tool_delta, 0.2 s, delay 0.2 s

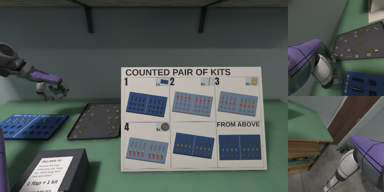R 424 130 -230, 12 98 12, 69 -17 70, 96, tips 15 -12 123, 21 106 124, 4 106 125, -13 107 122. L -365 271 506, 4 100 3, -82 5 -58, 6, tips 17 -32 106, 18 -62 108, 6 -43 74, -10 -40 66. Base. Head 45 27. Camera 369, 0 45 89, 100 0 0

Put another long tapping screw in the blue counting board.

R500500500t500500500i500500500m500500500r500500500 L494460490504494428501t500501500i500500500m500500500r500500500
